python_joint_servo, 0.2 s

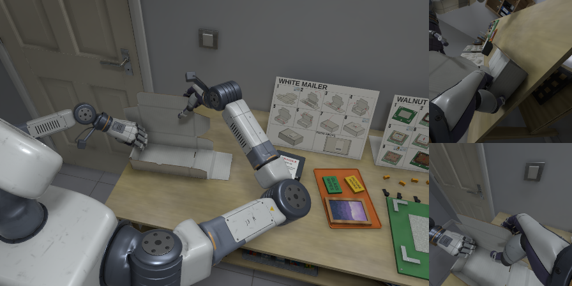R joints 70 44 -54 97 82 -61 49, 610 -94 223, -12 63 -77, 98 19 0, 50, tips 15 14 124, 21 79 125, 4 79 126, -12 80 122, -27 82 109. L joints 61 43 -69 94 100 -47 -66, 573 81 29, 32 -22 -92, 9 98 -20, 3, tips 17 -46 121, 21 -64 125, 4 -63 125, -12 -63 121, -27 -64 109. Torso joints 538. Base. Camera -140 -375 894, 67 15 -72, 24 -97 2
right.servo_j([1.220, 0.766, -0.937, 1.702, 1.431, -1.064, 0.852])
right.gripper.move(0.050)
right.move_thumb(0.015, 0.014, 0.124)
right.move_index(0.021, 0.079, 0.125)
right.move_middle(0.004, 0.079, 0.126)
right.move_ring(-0.012, 0.080, 0.122)
right.move_little(-0.027, 0.082, 0.109)
left.servo_j([1.057, 0.754, -1.210, 1.638, 1.744, -0.825, -1.152])
left.gripper.move(0.003)
left.move_thumb(0.017, -0.046, 0.121)
left.move_index(0.021, -0.064, 0.125)
left.move_middle(0.004, -0.063, 0.125)
left.move_ring(-0.012, -0.063, 0.121)
left.move_little(-0.027, -0.064, 0.109)
torso.move(0.538)
base.move(0.000, 0.000, 0.000)

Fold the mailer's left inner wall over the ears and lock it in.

right.servo_j([1.189, 0.863, -0.889, 1.716, 1.516, -1.081, 0.735])
right.gripper.move(0.059)
right.move_thumb(0.015, 0.009, 0.124)
right.move_index(0.021, 0.084, 0.125)
right.move_middle(0.004, 0.084, 0.126)
right.move_ring(-0.012, 0.085, 0.122)
right.move_little(-0.027, 0.084, 0.109)
left.servo_j([1.051, 0.796, -1.258, 1.751, 1.525, -0.699, -1.070])
left.gripper.move(0.000)
left.move_thumb(0.016, -0.052, 0.119)
left.move_index(0.021, -0.055, 0.122)
left.move_middle(0.004, -0.058, 0.122)
left.move_ring(-0.012, -0.063, 0.120)
left.move_little(-0.027, -0.063, 0.109)
